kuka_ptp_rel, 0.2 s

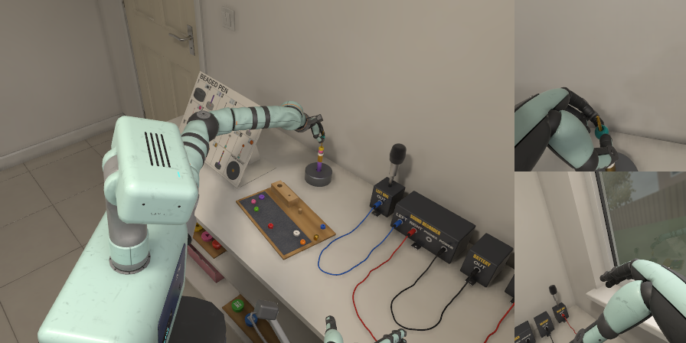R joints -1 130 36 137 -145 32 -28, 433 -111 438, 36 82 -44, 93 -30 21, 81, tips 13 -10 103, 18 89 104, 3 90 105. L joints -17 91 16 70 79 -46 98, 419 778 173, 57 -5 -82, -9 -100 0, 5, tips 15 -25 90, 15 -50 92, 5 -37 55. Torso joints 225. Base. Camera 318 -456 981, -8 78 -62, 99 10 0

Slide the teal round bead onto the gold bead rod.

R: PTP_REL {A1 0.51, A2 -0.07, A3 -0.20, A4 0.00, A5 0.55, A6 -0.04, A7 -0.40}
L: PTP_REL {A1 2.10, A2 -0.97, A3 -4.25, A4 -0.33, A5 -2.35, A6 2.73, A7 0.99}
L: GRIP(0.0)
SET_torso({t1 -0.9})
